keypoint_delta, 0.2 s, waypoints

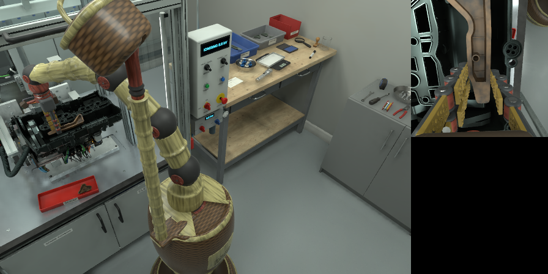R -674 893 1047, 0 100 0, 64 0 -77, 31. Base. Camera 1973, 1 67 74, 100 -2 0

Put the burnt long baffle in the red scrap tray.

R500487500503500495496500504
